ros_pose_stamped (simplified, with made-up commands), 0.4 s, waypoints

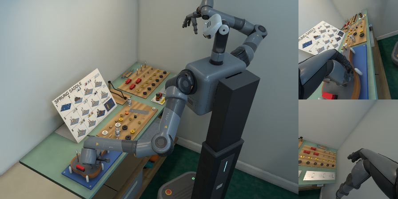R 551 -253 498, 0 0 -100, 100 0 0, 96, tips 17 -13 122, 29 106 123, 6 107 125, -18 107 121. L 175 619 72, 5 -5 -100, -87 48 -7, 13, tips 17 -32 124, 25 -64 125, 6 -58 125, -14 -43 56. Base. Camera -789 952 1287, 65 -44 -62, -54 -84 3
right_pose: {position: {x: 0.5508, y: -0.2534, z: 0.4976}, orientation: {x: -0.708, y: -0.707, z: 0.000, w: 0.000}}
right_gripper: {position: 0.0960}
right_thumb: {thumb_x: 0.0168, thumb_y: -0.0127, thumb_z: 0.1219}
right_index: {index_x: 0.0291, index_y: 0.1060, index_z: 0.1235}
right_middle: {middle_x: 0.0056, middle_y: 0.1070, middle_z: 0.1246}
right_ring: {ring_x: -0.0180, ring_y: 0.1068, ring_z: 0.1211}
left_pose: {position: {x: 0.1752, y: 0.6186, z: 0.0717}, orientation: {x: -0.508, y: 0.860, z: -0.036, w: 0.008}}
left_gripper: {position: 0.0127}
left_thumb: {thumb_x: 0.0173, thumb_y: -0.0318, thumb_z: 0.1236}
left_index: {index_x: 0.0250, index_y: -0.0639, index_z: 0.1252}
left_middle: {middle_x: 0.0056, middle_y: -0.0580, middle_z: 0.1247}
left_ring: {ring_x: -0.0136, ring_y: -0.0431, ring_z: 0.0563}
base: {forward: 0.0000, left: 0.0000, turn_left: 0.000}

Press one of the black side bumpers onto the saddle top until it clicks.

right_pose: {position: {x: 0.5509, y: -0.2535, z: 0.4975}, orientation: {x: -0.708, y: -0.707, z: 0.000, w: 0.000}}
left_pose: {position: {x: 0.1750, y: 0.6185, z: 0.0716}, orientation: {x: -0.508, y: 0.861, z: -0.036, w: 0.008}}
left_gripper: {position: 0.0254}
left_thumb: {thumb_x: 0.0173, thumb_y: -0.0261, thumb_z: 0.1231}
left_index: {index_x: 0.0251, index_y: -0.0683, index_z: 0.1248}
left_middle: {middle_x: 0.0056, middle_y: -0.0677, middle_z: 0.1241}
left_ring: {ring_x: -0.0134, ring_y: -0.0404, ring_z: 0.0647}
base: {forward: 0.0001, left: 0.0000, turn_left: 0.000}
